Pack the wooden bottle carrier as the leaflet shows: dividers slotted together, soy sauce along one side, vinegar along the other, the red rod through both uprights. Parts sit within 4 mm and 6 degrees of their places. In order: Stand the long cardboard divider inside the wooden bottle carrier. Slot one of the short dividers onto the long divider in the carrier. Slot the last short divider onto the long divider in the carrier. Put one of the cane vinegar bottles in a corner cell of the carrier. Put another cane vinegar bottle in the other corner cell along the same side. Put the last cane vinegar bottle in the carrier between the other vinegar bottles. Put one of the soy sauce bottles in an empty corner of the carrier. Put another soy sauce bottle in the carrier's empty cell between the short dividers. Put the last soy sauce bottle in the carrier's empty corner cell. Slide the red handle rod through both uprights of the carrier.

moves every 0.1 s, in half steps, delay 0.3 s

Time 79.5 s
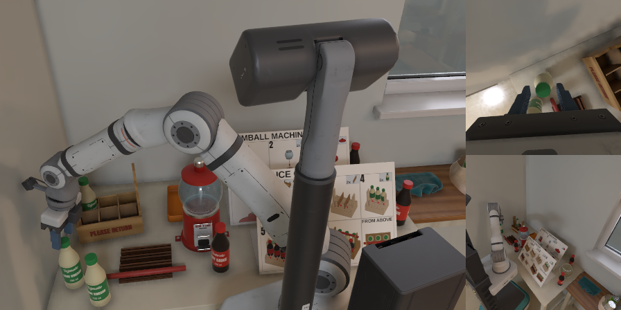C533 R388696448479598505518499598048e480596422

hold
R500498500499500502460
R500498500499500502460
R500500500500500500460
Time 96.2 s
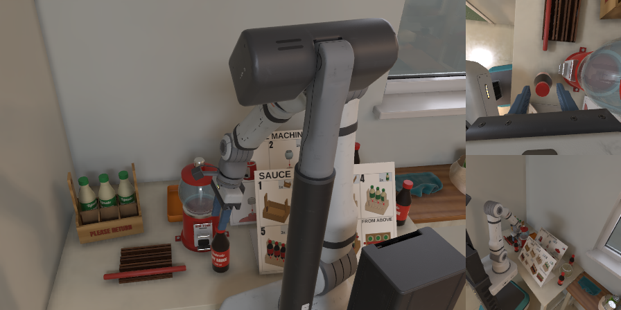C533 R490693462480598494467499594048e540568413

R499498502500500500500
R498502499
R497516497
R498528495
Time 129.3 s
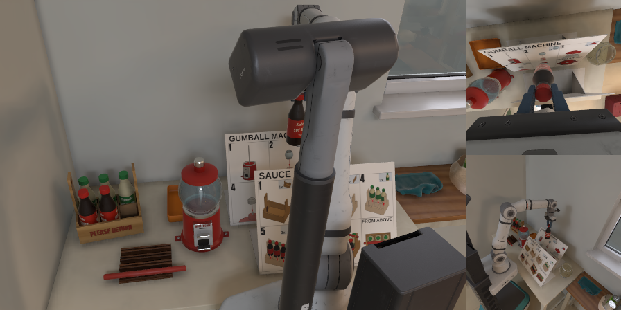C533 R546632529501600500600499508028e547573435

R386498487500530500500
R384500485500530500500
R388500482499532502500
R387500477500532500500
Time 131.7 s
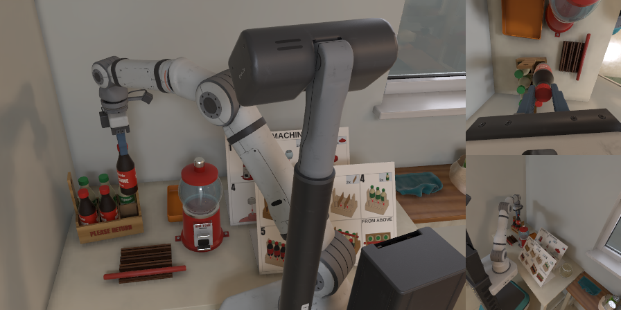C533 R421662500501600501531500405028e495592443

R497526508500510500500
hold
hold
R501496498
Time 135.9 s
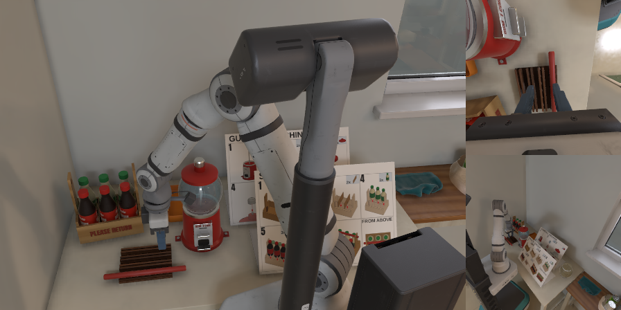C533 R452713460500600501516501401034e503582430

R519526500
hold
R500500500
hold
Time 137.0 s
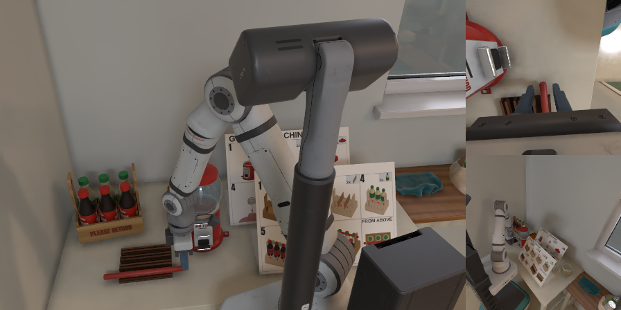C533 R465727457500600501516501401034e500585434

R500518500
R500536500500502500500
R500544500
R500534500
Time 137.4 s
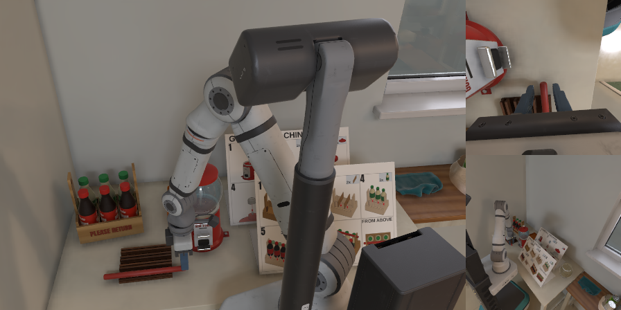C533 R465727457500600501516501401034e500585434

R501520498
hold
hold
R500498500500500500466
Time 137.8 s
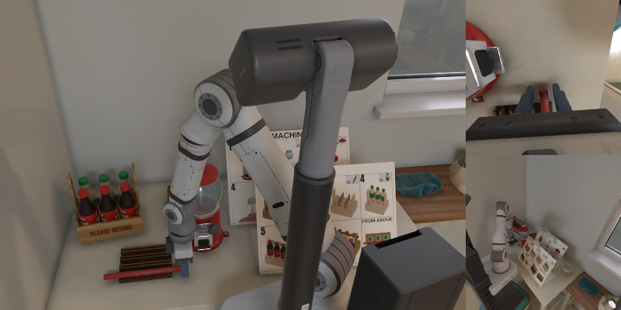C533 R465735457500600501515501401034e495590438

hold
hold
hold
hold
hold
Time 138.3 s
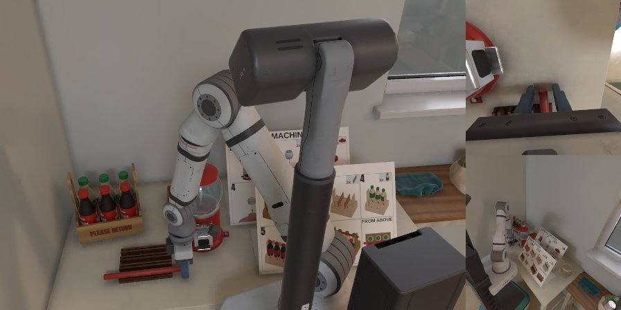C533 R465736457500600501515501401031e494590438

hold
hold
R498480499
R494454498
R483426494
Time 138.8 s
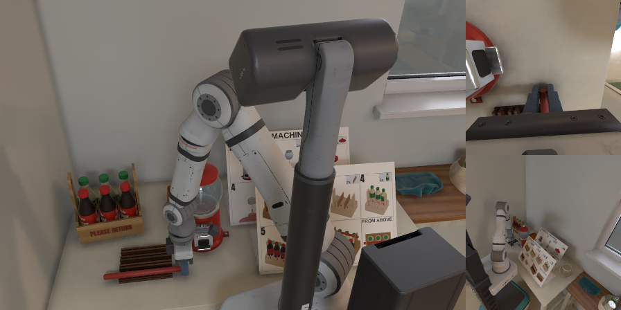C533 R465736457500600501515501401014e494590438

R469408491
R461396495
R462394506
R465398528498498499500
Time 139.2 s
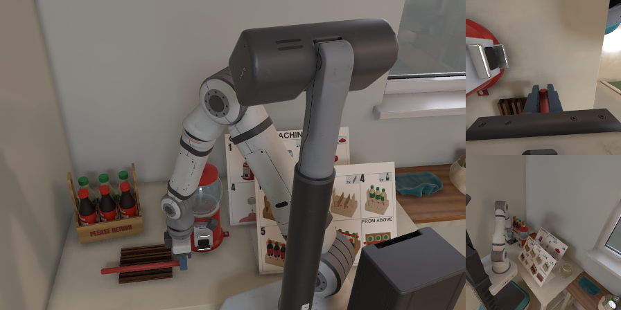C533 R464727457500600501515501401014e499585434

R466406549498496499500
R469416570500494500500
R472424581500492500500
R477428589500492500500
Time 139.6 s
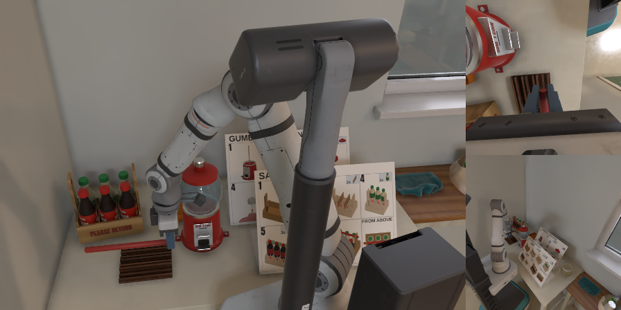C533 R456706458500600501516501401014e509578426

R482432593500492500500
R490434594502492501500
R496436596502492501500
R504440599500494500500
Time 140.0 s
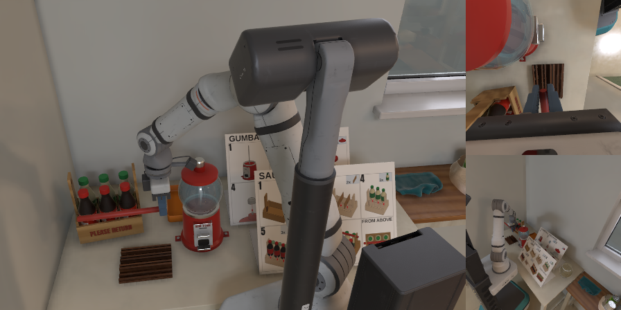C533 R451690474501600500521500402014e512577429

R512444599500496500500
R526454600
R540462599502498501500
R555476596
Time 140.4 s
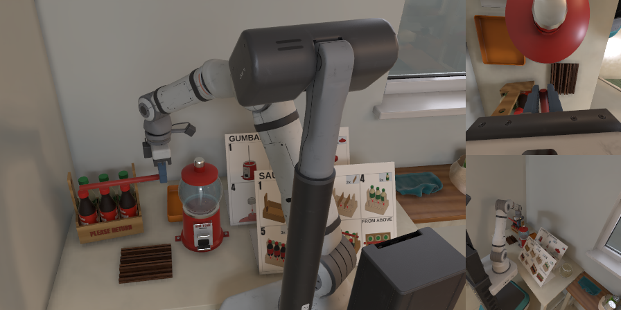C533 R450676493501600500526500403014e512579436

R568488592
R578502580
R582514567
R578530551
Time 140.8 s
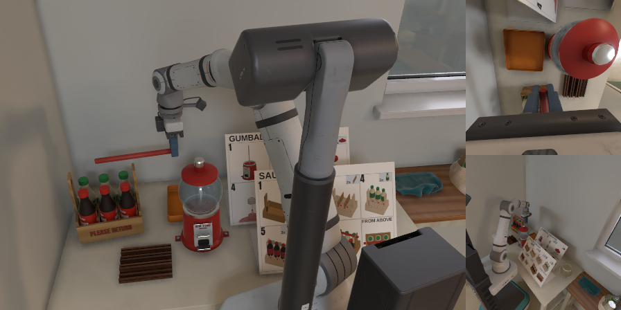C533 R458668514500600500527500404014e514582444

R565548538
R543572522
R525588509
R511582500
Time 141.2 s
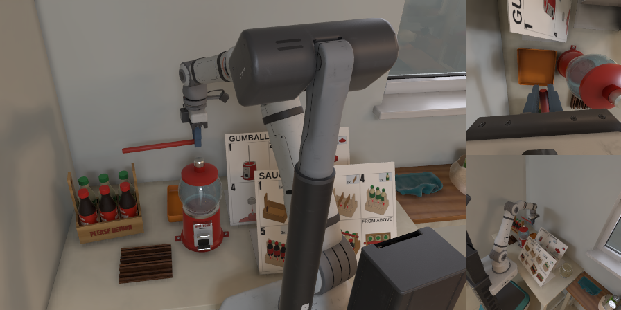C533 R475671528500600501527500404014e519584451

R505560498
R501530498
hold
R500500500
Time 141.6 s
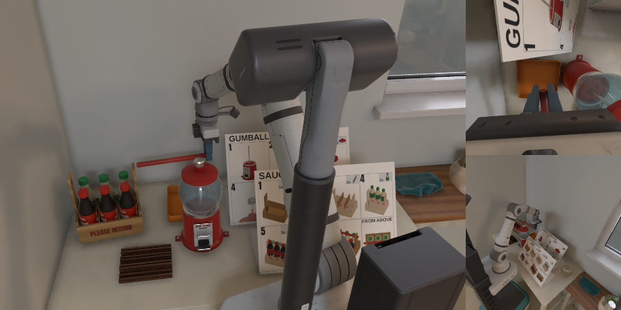C533 R481687530501600500527500404014e519587456

hold
hold
hold
R497498497
R493498495
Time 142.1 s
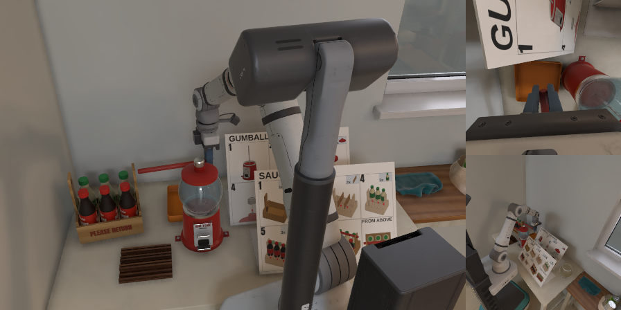C533 R481691530501600501527501404014e519588457

R489498496
R489498496
R489498496
R491498497
hold
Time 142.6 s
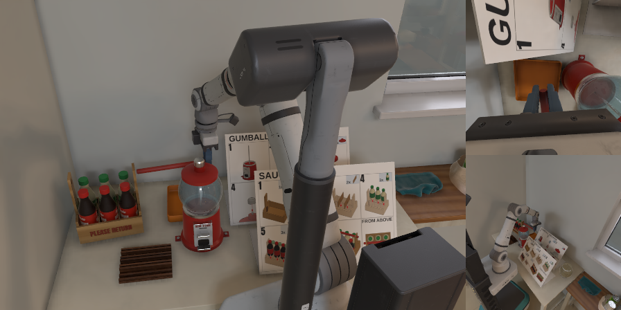C533 R480691530501600501527501404014e518588457

R498500499
hold
hold
R481500493
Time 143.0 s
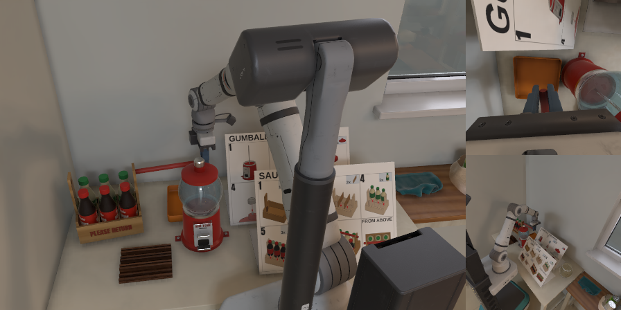C533 R478691529501600501527501404014e517588457

R460500488
R438500483
R429500479
R423498477
R423500477499500502500
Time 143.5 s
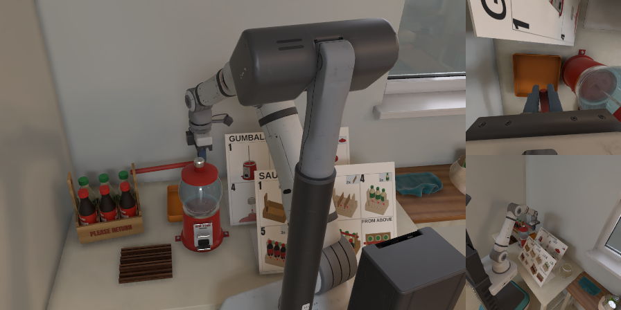C533 R474691528501600501527500404014e516589457

R423500477
R423500477
R421500477
R425500478
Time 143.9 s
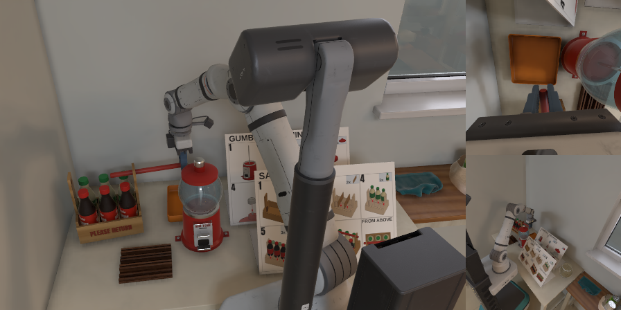C533 R459691524501600501527500404014e508591456

R436500482
R452500485
R474500491
R491498497
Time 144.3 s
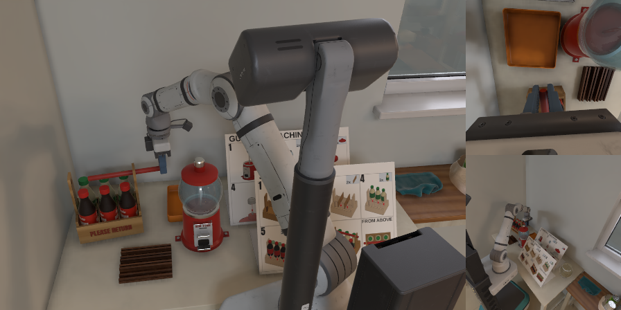C533 R443691520500600501527501404014e500596455

hold
hold
R494500498
R489500496501498498500
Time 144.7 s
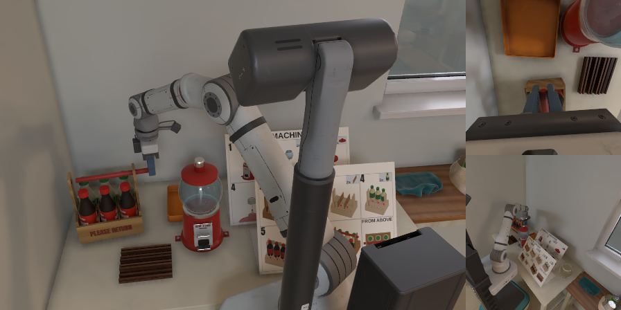C533 R437691518500600501527501404014e497598455

R485500495
R485500495
R487500495
R489500496
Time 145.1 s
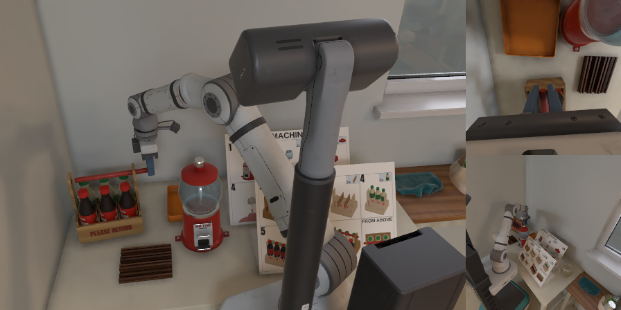C533 R436691518500600501527501404014e496598455

hold
hold
hold
R490498499
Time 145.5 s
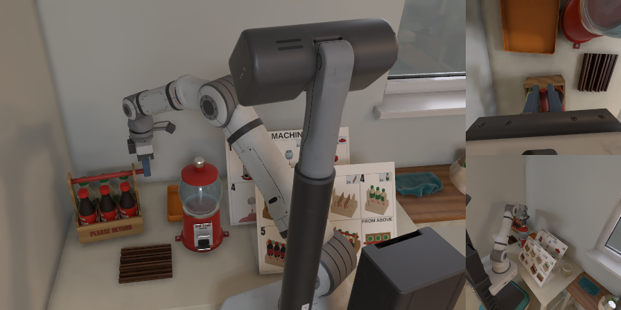C533 R433691517501600501528501404014e495599455

R482500496
R477500494
R481500493499500502500
R487500495
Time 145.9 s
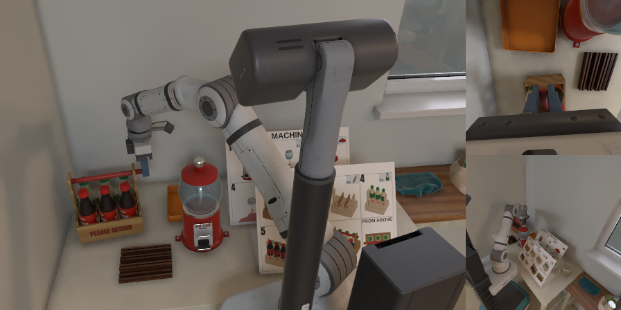C533 R431691516501600501528501404014e494600455

R494500498500502500514
hold
R498500499500500500500
hold
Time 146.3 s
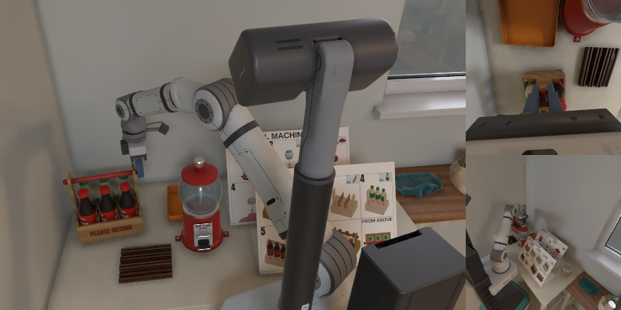C533 R428691515500600501528501404014e492601455

hold
hold
hold
R498498499
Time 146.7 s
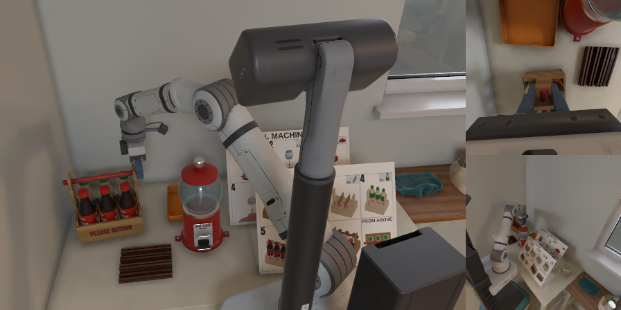C533 R428691515501600501527501404028e492602455

R494498498
R491500497
R491500497
hold
R491500497500500500472
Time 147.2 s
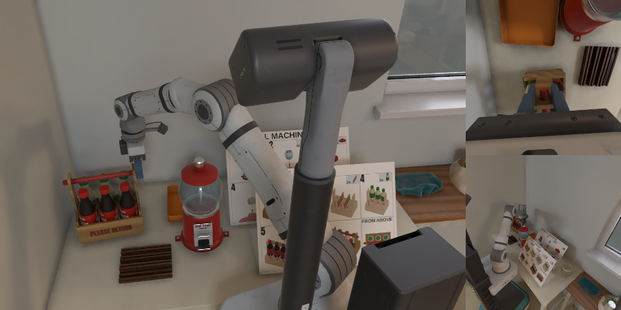C533 R427691515501600501527501404028e492602455

hold
hold
hold
hold
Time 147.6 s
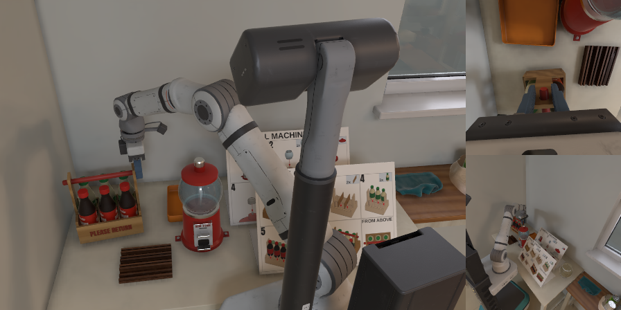C533 R427691515501600501527501404028e491602455

hold
R494502498
R498502499
R500502500
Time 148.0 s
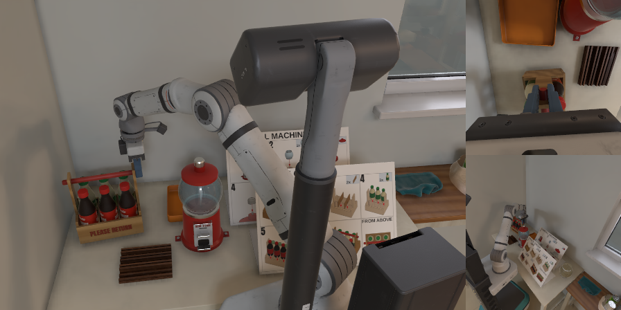C533 R427691515501600501527500404015e491602455

R500500500
R502500501
R504500501
R504500501500500500514
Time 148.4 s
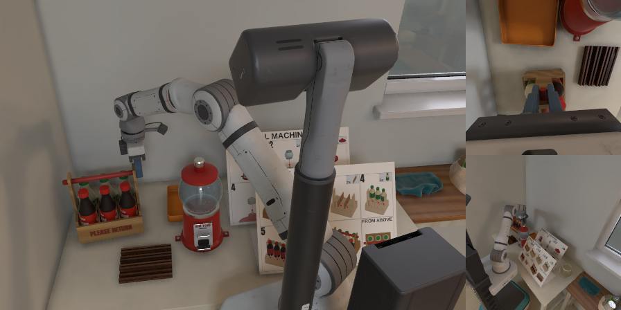C533 R427691515501600501527500404015e491602455

hold
hold
hold
hold
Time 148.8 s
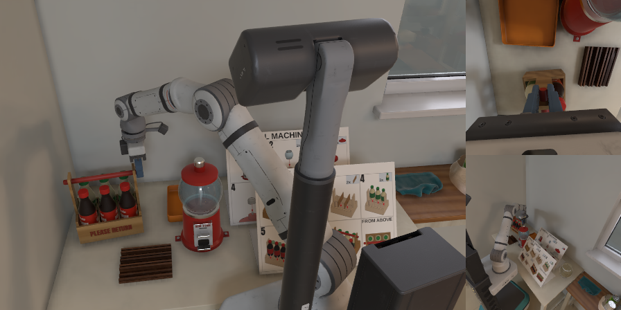C533 R428691515501600501527501404015e492602455

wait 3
R506482502
R514464503
R516440503
R514426503
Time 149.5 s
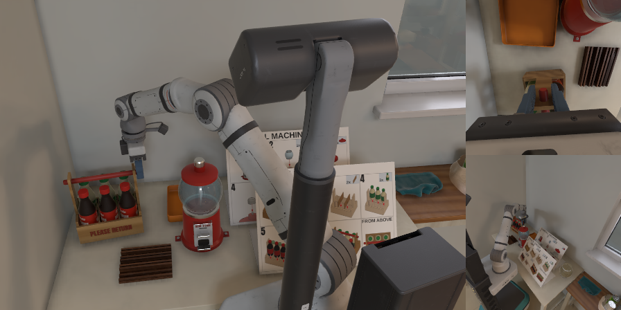C533 R428691515501600501527500404029e492602455

R509412503
R509408503
R509420503
R508444503
